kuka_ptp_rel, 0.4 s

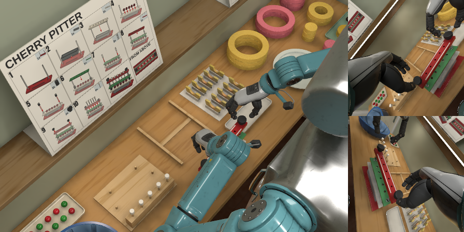R joints 20 60 -51 129 36 -54 25, 336 -189 211, 0 0 -100, 78 62 0, 38, tips 15 21 125, 24 73 125, 7 73 125. L joints 35 22 -73 127 6 -96 63, 323 16 239, 1 -1 -100, -96 27 -1, 38, tips 15 -21 124, 24 -74 125, 6 -73 125. Torso joints 548. Base. Camera -44 588 1383, 38 -44 -82, -76 -65 0

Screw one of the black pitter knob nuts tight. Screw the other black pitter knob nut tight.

R: PTP_REL {A1 -0.11, A2 -0.24, A3 -0.10, A4 0.05, A5 -0.37, A6 -0.16, A7 0.17}
R: GRIP(37.5)
L: PTP_REL {A1 -2.87, A2 -3.67, A3 -1.47, A4 -5.08, A5 -6.80, A6 -4.35, A7 8.73}
L: GRIP(38.1)
